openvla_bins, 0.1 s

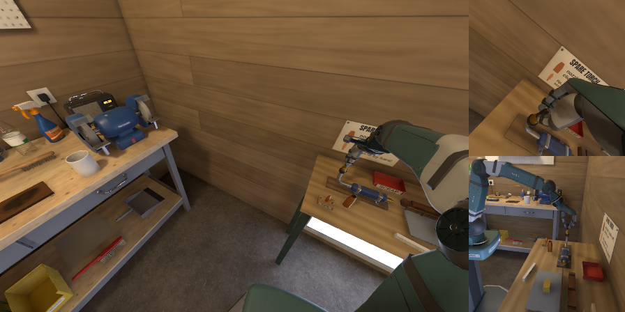R 463 23 631, -7 72 69, 58 -54 61, 5, tips 15 37 124, 24 57 126, 6 56 125. Base. Camera 583, 0 -75 -66

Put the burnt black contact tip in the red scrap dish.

128 127 128 124 125 117 0 128 128 128 128 128 128 128 128 128 128 128 128
